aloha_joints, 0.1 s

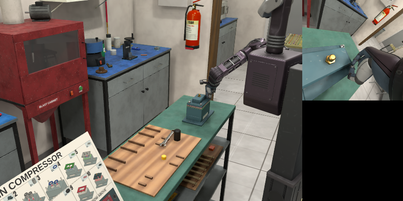R joints 91 46 -121 112 43 -78 122, 495 -221 111, 0 1 -100, 75 -66 -1, 3, tips 12 27 90, 15 49 92, 6 38 53, -8 36 47, -18 35 43. Torso joints 778. Base. Camera -451 1106 775, 67 -63 -39, -68 -73 0
[1.586, 0.805, -2.109, 1.947, 0.754, -1.362, 2.128, 0.04, 0.012, 0.027, 0.090, 0.015, 0.049, 0.092, 0.006, 0.038, 0.053, -0.008, 0.036, 0.047, -0.018, 0.035, 0.043, 0.778, 0.000, 0.000, 0.000]

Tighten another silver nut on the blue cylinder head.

[1.567, 0.821, -2.086, 1.952, 0.734, -1.354, 2.086, 0.00, 0.018, 0.041, 0.083, 0.018, 0.036, 0.084, 0.006, 0.038, 0.053, -0.008, 0.036, 0.047, -0.018, 0.034, 0.043, 0.780, 0.000, 0.000, 0.000]
